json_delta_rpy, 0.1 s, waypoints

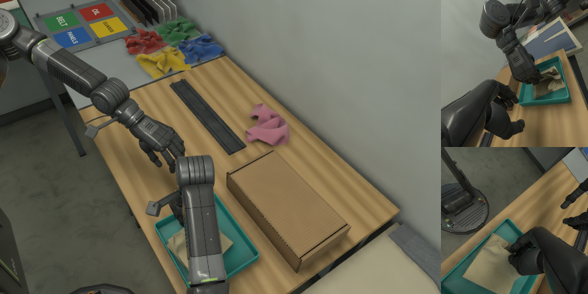R 439 -88 80, 7 -40 -92, -16 90 -40, 0, tips 17 47 122, 23 56 126, 4 51 124, -13 48 122, -27 49 109. L 458 69 139, 12 -22 -97, -45 86 -25, 34, tips 15 -22 124, 21 -71 126, 4 -72 125, -13 -72 122, -27 -73 109. Base. Camera 282 -465 841, 36 55 -76, 84 -54 0

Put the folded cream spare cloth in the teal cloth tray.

{"right": {"position": {"x": 0.5, "y": 4.4, "z": -6.0}, "rotation": {"roll": -3.5, "pitch": -0.7, "yaw": 0.0}, "thumb": {"thumb_x": 1.8, "thumb_y": 24.2, "thumb_z": -13.4}, "index": {"index_x": -3.6, "index_y": -20.8, "index_z": -9.4}, "middle": {"middle_x": 0.4, "middle_y": -6.3, "middle_z": -3.5}, "ring": {"ring_x": 0.0, "ring_y": 0.9, "ring_z": 0.0}, "little": {"little_x": -0.1, "little_y": 0.4, "little_z": 0.0}}, "left": {"position": {"x": -0.1, "y": -0.6, "z": 0.1}, "thumb": {"thumb_x": 0.1, "thumb_y": 0.4, "thumb_z": 0.0}, "index": {"index_x": 0.0, "index_y": -0.1, "index_z": 0.0}, "middle": {"middle_x": 0.0, "middle_y": -0.1, "middle_z": 0.0}, "ring": {"ring_x": 0.1, "ring_y": 0.5, "ring_z": -0.1}, "little": {"little_x": -0.1, "little_y": 0.4, "little_z": 0.0}}, "base": {"forward": 0.0, "left": 0.2, "turn_left": 0.0}}
